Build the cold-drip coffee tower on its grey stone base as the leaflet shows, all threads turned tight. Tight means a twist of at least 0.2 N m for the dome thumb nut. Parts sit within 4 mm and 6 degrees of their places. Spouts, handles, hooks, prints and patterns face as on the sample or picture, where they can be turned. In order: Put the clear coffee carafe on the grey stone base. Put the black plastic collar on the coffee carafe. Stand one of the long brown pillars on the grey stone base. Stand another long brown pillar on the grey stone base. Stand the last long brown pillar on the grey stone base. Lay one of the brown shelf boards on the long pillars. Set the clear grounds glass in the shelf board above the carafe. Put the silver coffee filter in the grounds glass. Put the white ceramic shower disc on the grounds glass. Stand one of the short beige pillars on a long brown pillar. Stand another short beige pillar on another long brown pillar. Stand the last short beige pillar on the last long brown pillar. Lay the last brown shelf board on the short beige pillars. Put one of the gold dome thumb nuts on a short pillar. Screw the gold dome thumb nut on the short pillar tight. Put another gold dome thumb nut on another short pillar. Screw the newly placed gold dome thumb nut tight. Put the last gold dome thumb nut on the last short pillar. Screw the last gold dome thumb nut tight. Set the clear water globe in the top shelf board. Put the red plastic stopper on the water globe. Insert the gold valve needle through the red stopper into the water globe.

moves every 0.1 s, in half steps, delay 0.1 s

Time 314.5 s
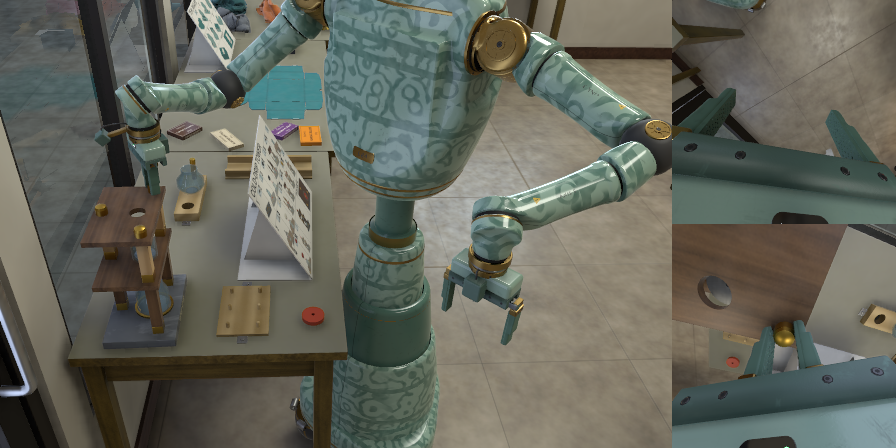C535 R404689548499600500455499589025e439653608 L567693449500600499574500432110e631617474

R503510499500612500500e502502501
R503510499498612499500e503502502
R503510499499610497500e503502502
R503510499499610497500e502502501
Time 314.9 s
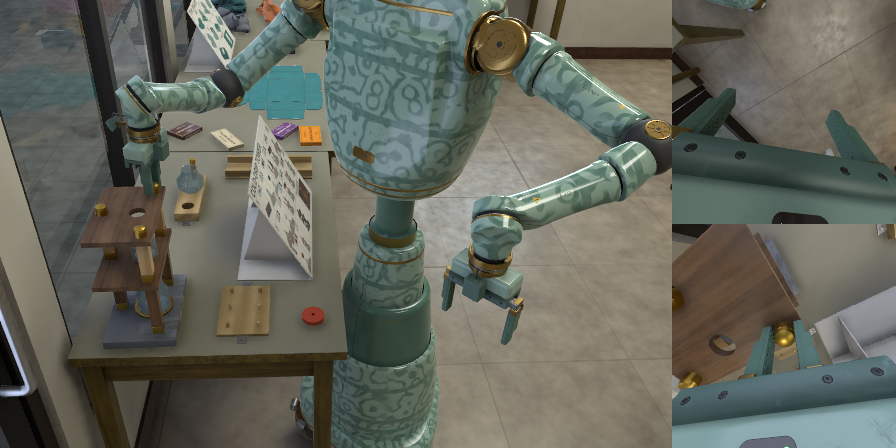C535 R404689548499600500535500594025e439653608 L567692449500600499574500432110e631617474

R503510499500610500500e501502503
R503510499500612500500e501502503
R501510498501612498500e502502501
R501510498499610497500e500502500
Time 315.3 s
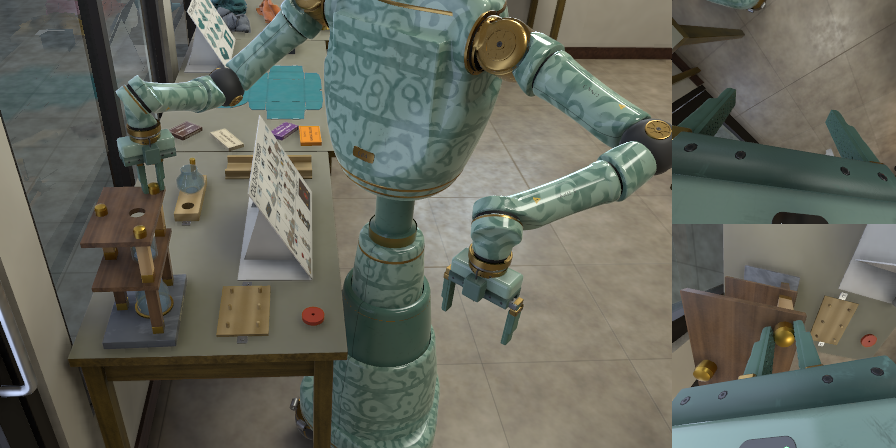C535 R404689548499600500592501539025e439653609 L567693449500600499574500432110e631617474

R502510497498610499500e502502501
R504510498500612500500e502502501
R503510499500610500500e502500501
R501510498498610499500e501500503
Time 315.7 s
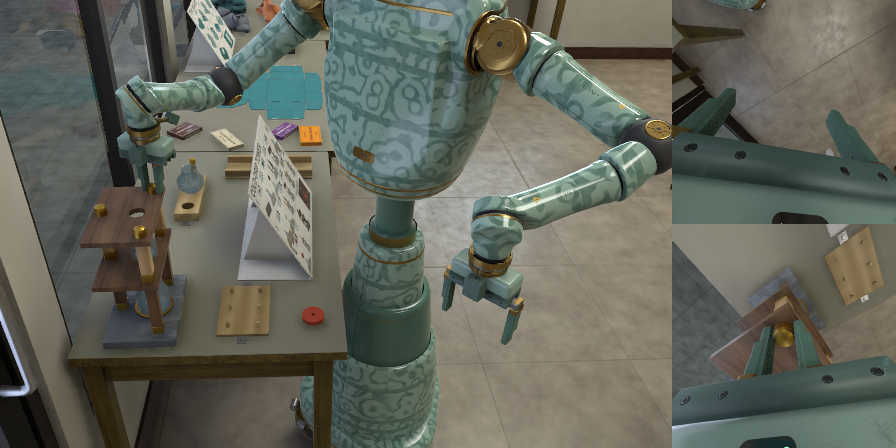C535 R404689548499600501591501459024e438652609 L567692449500600499574500432110e631617474

R501508498498612499500e501502503
R501508498498612499500e501502503
R501508498498610499500e501500503
R500508500498610499500e501500503
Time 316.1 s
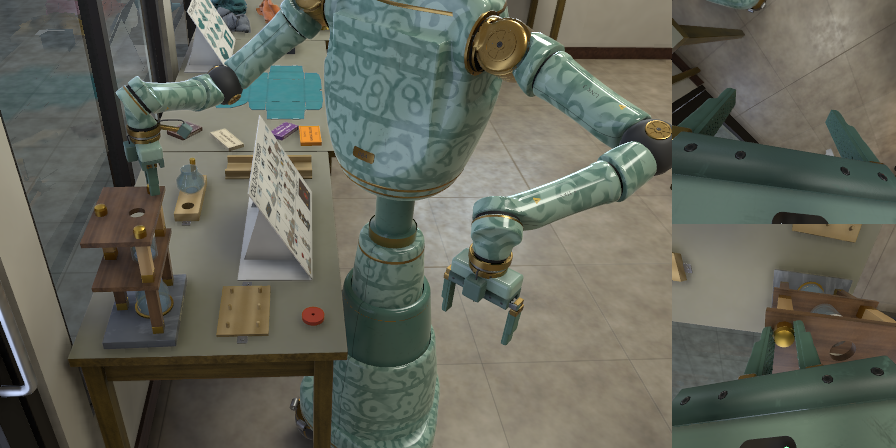C535 R404689548499600501522501402024e438651609 L567693449500600499574500433110e631617474

R502508501498612499500e501502503
R502508501498612499500e499502502
R500508500500604500500e499500502
R500504500501566498500
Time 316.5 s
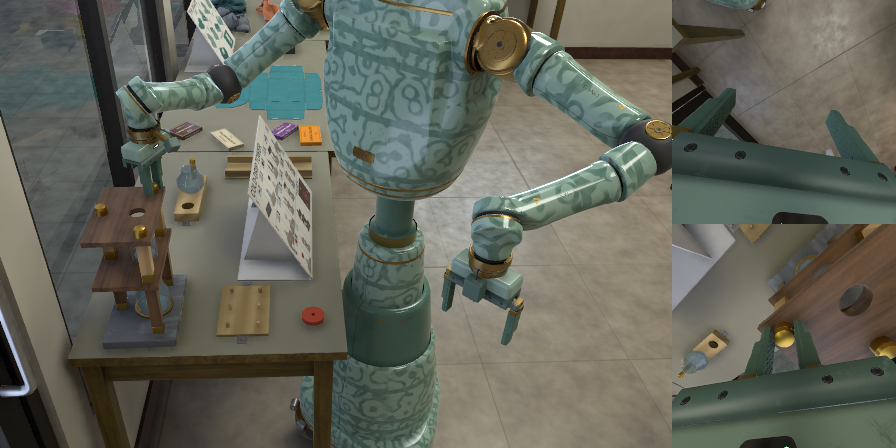C535 R404689548499600500444500417024e437651610 L567693449500600499574500433110e631617474

R502500501
hold
hold
hold
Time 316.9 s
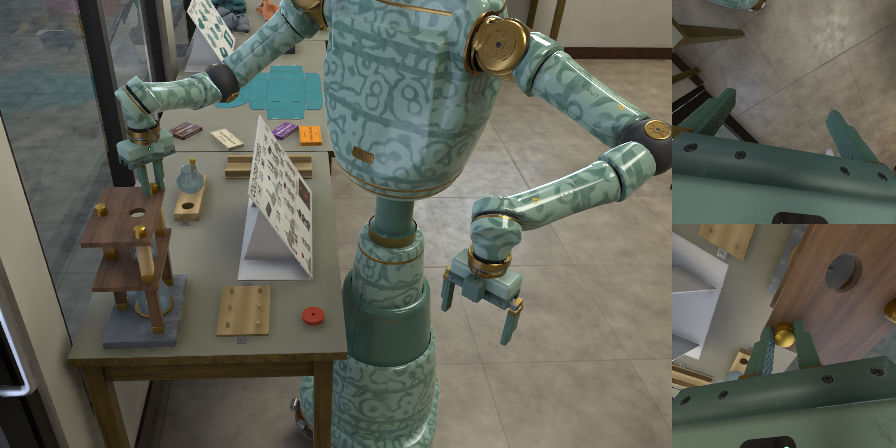C535 R404689548500600501429500429024e437651610 L566693448500600499574500433110e631617474

R502498501500494500510
R502498501500480500500
R499498502500444500500
R499500502500410500500e505504496
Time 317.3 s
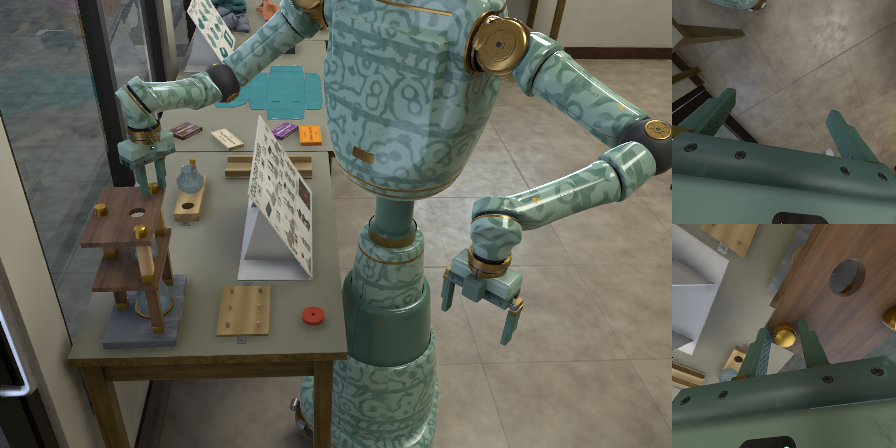C535 R404689548499600500445500416034e437651610 L566693448500600499574500433110e631617474

R500500500501396498500
R502500501501392498500
R500500500500392500500e505506496
R500500500500392500500
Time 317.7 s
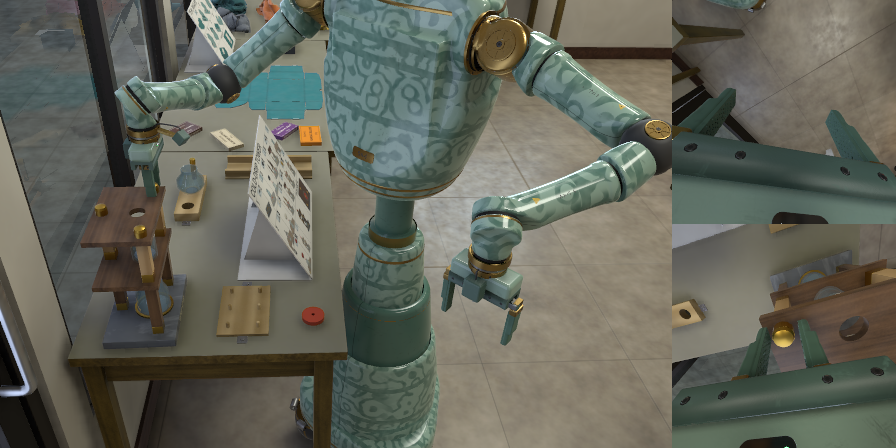C535 R404689548500600501512501401034e437651610 L566693448500600499574500432110e631617474

R502500501500392500500e505506496
R499498502500392500500
R500500500500392500500e505506496
R500500500500392500500
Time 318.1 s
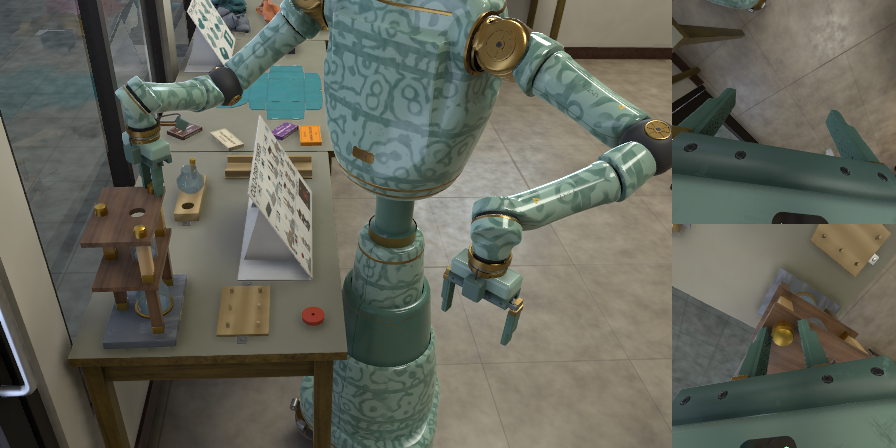C535 R404689548500600500580500440034e438652609 L566693448500600499574500433110e631617474

R502500501500392500500
R499498502500392500500e505504496
R500500500500392500500
R502500501502392501500
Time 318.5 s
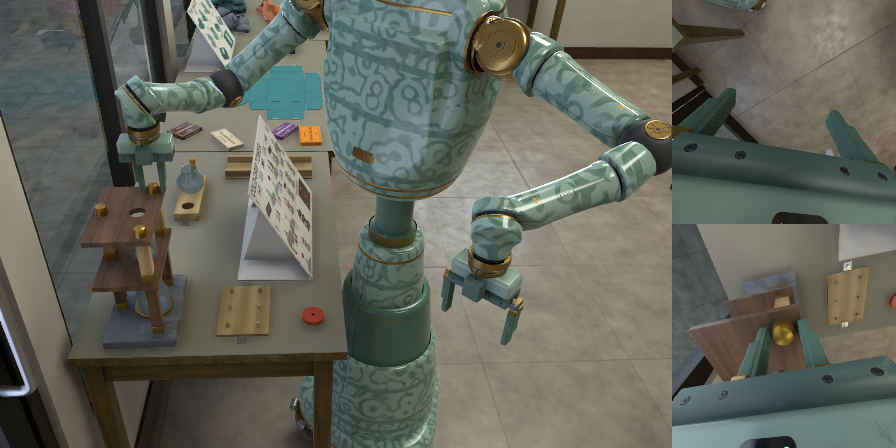C535 R404689548500600500598500517034e439653608 L566693448500600499574500432110e631617474

R502500501502392501500e505504496
R500498500500392500500
R500500500500392500500
R500498500500394500500e493492508
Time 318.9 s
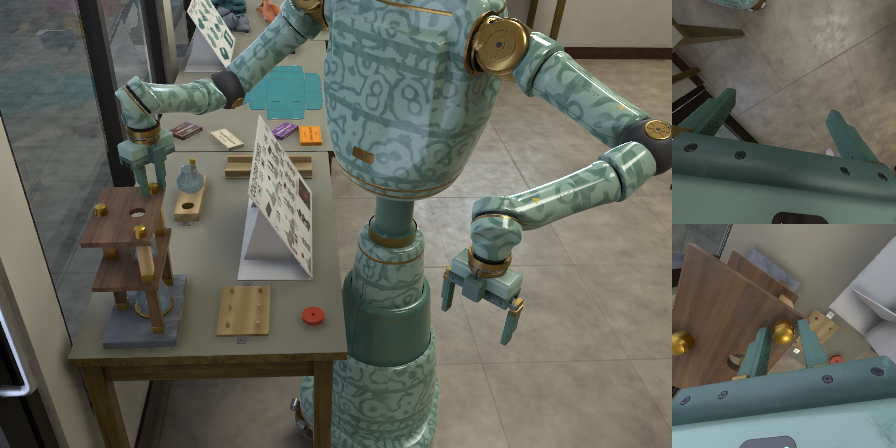C535 R404689548500600500555500584034e440654607 L566693448500600499574500433110e631617474

R500500500500394500500
R499500502500392500500
R501500503500392500500
R502498501500392500500e504504498
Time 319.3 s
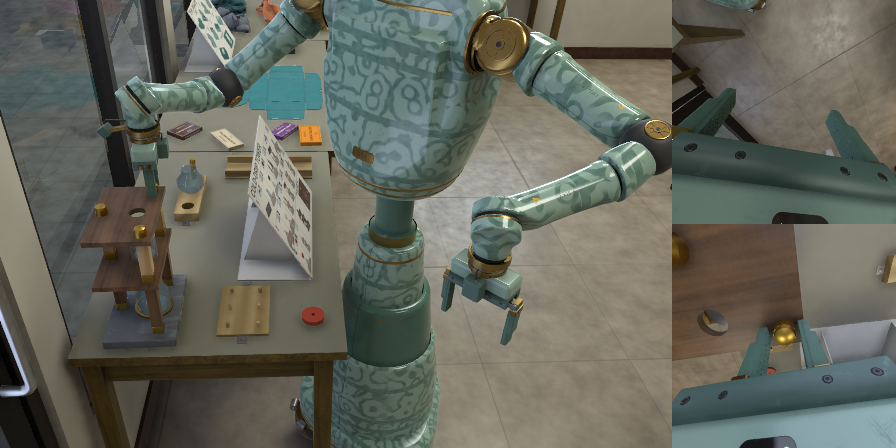C535 R404689548500600501478499597034e439653608 L566693448500600499574500432110e631617474

R500498500500392500500
R500500500500392500500
R500500500500392500500e505504496
R500500500500392500500
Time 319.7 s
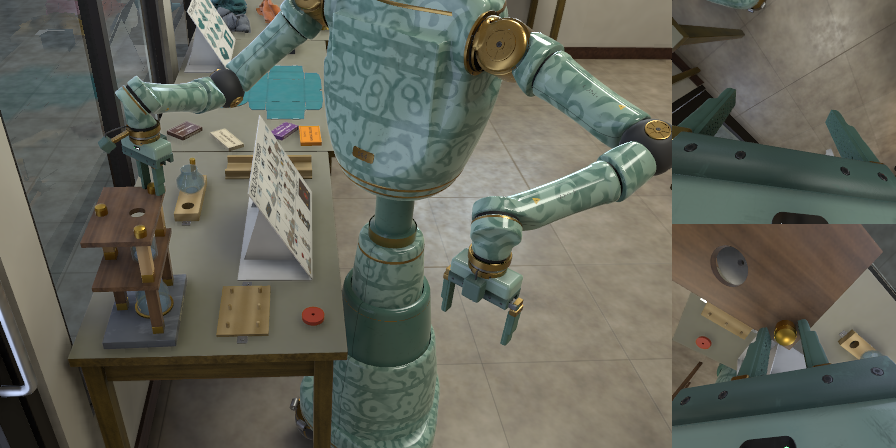C535 R404689548500600501414499551034e439653608 L566693448500600499574500432110e631617474

R500500500500392500500
R499498502500400500500e503504495
R502498501500436500500
R502500501
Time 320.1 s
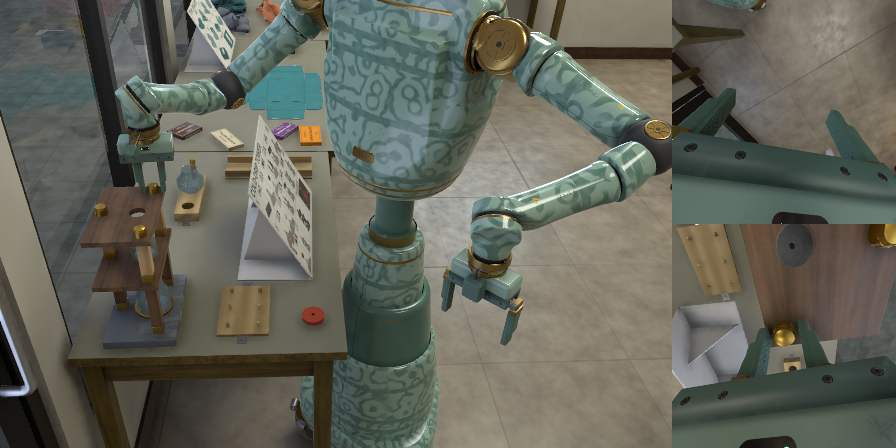C535 R404689548500600500402500479034e440654607 L566693448500600499574500432110e631617474

hold
hold
R500500500500500500466
hold
hold
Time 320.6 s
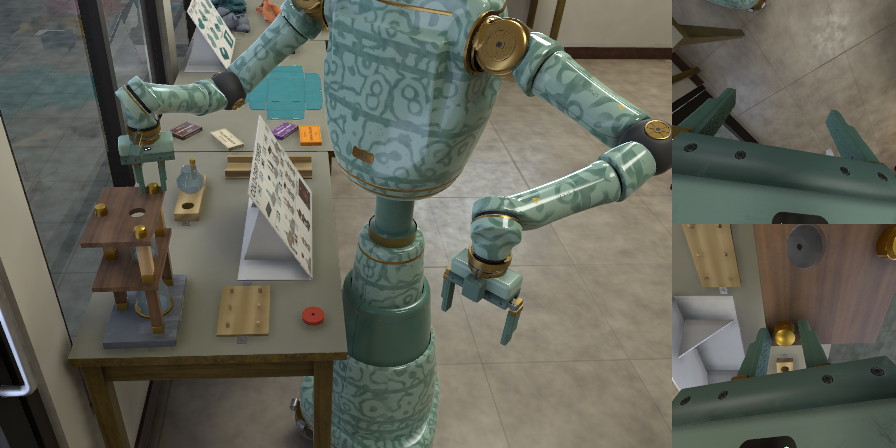C535 R404689548499600500403500474025e440654607 L566693448500600499574500432110e631617474

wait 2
R502504501
R502508501500508500500
R502510501500544500500
R502510501500582500500
